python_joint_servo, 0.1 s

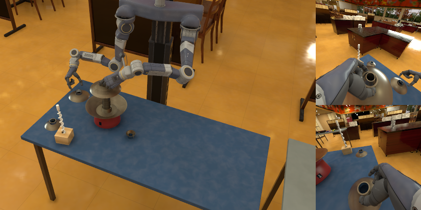R joints 64 17 26 76 47 -98 -37, 295 -503 75, 37 57 -73, 84 -54 0, 45, tips 15 6 124, 15 87 125, 6 43 74, -10 41 66, -22 39 59. L joints 1 67 -62 69 80 -55 30, 490 -210 302, -43 -54 -73, -79 61 1, 31, tips 14 -16 124, 15 -78 125, 6 -45 63, -10 -43 56, -22 -42 51. Torso joints 585. Base. Camera 1826 325 1338, -76 -12 -64, -21 98 6
right.servo_j([1.122, 0.291, 0.462, 1.328, 0.816, -1.712, -0.654])
right.gripper.move(0.045)
right.move_thumb(0.015, 0.006, 0.124)
right.move_index(0.015, 0.087, 0.125)
right.move_middle(0.006, 0.043, 0.074)
right.move_ring(-0.010, 0.041, 0.066)
right.move_little(-0.022, 0.039, 0.059)
left.servo_j([0.016, 1.165, -1.082, 1.196, 1.391, -0.965, 0.530])
left.gripper.move(0.031)
left.move_thumb(0.014, -0.016, 0.124)
left.move_index(0.015, -0.078, 0.125)
left.move_middle(0.006, -0.045, 0.063)
left.move_ring(-0.010, -0.043, 0.056)
left.move_little(-0.022, -0.042, 0.051)
torso.move(0.585)
base.move(0.000, 0.000, 0.000)

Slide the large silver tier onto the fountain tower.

right.servo_j([1.123, 0.292, 0.462, 1.331, 0.816, -1.715, -0.651])
left.servo_j([0.019, 1.101, -1.103, 1.180, 1.375, -0.916, 0.481])
left.gripper.move(0.016)
left.move_thumb(0.018, -0.043, 0.118)
left.move_index(0.018, -0.051, 0.119)
left.move_little(-0.021, -0.042, 0.051)
torso.move(0.583)
